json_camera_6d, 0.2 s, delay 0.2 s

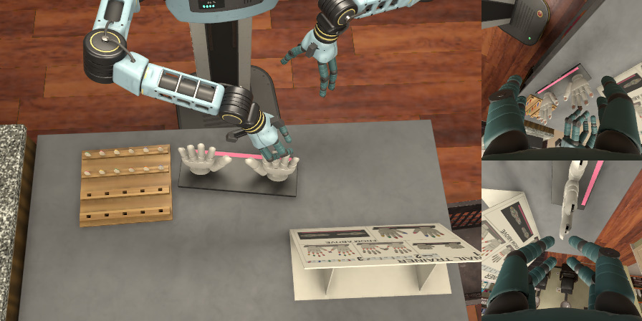R 103 -34 1319, 52 39 76, -6 -87 49, 19, tips 18 -18 131, 19 18 131, -19 16 130, -19 -16 131. L 172 -223 1337, -19 52 84, 71 66 -25, 112, tips 18 66 131, 19 -66 131, -19 -66 131, -19 66 131. Base. Camera 1445, 0 -36 -93
{"right": {"position": [0.103, -0.034, 1.319], "rotation": [-0.854, 0.297, 0.427, -0.060, -0.872, 0.486], "gripper": 0.019, "thumb": [0.018, -0.018, 0.131], "index": [0.019, 0.018, 0.131], "middle": [-0.019, 0.016, 0.130], "ring": [-0.019, -0.016, 0.131]}, "left": {"position": [0.172, -0.223, 1.337], "rotation": [0.684, -0.543, 0.488, 0.706, 0.661, -0.253], "gripper": 0.112, "thumb": [0.018, 0.066, 0.131], "index": [0.019, -0.066, 0.131], "middle": [-0.019, -0.066, 0.131], "ring": [-0.019, 0.066, 0.131]}, "base": [0.000, 0.000, 0.000]}

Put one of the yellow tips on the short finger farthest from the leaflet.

{"right": {"position": [0.007, -0.044, 1.289], "rotation": [-0.833, 0.284, 0.475, -0.053, -0.895, 0.442], "gripper": 0.016, "thumb": [0.018, -0.015, 0.131], "index": [0.019, 0.014, 0.130], "middle": [-0.019, 0.013, 0.130], "ring": [-0.019, -0.014, 0.130]}, "left": {"position": [0.172, -0.223, 1.338], "rotation": [0.684, -0.544, 0.486, 0.706, 0.661, -0.254], "gripper": 0.112, "thumb": [0.018, 0.066, 0.131], "index": [0.019, -0.066, 0.131], "middle": [-0.019, -0.066, 0.131], "ring": [-0.019, 0.066, 0.131]}, "base": [0.000, 0.000, 0.000]}
